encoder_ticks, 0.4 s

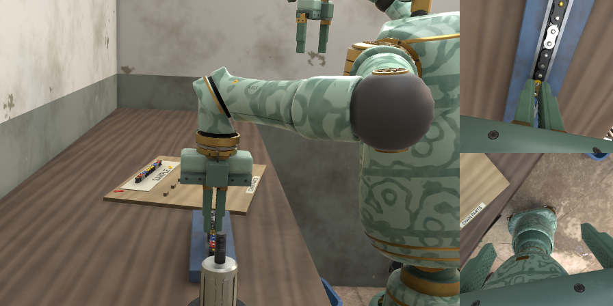R joints 142 33 -94 106 -93 120 -146, 393 -120 1171, 0 0 -100, 0 -100 0, 110. L joints 106 120 -102 136 115 -104 0, 243 470 898, 1 1 -100, -76 -65 -1, 7. Torso joints 265. Camera -229 1091 1205, 57 -79 -23, -81 -59 5
3659,2420,974,3258,991,3417,384,110,3252,3408,885,3597,3354,864,2051,7,265

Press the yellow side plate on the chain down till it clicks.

3663,2421,975,3258,992,3419,383,110,3239,3402,912,3602,3379,855,2068,14,264
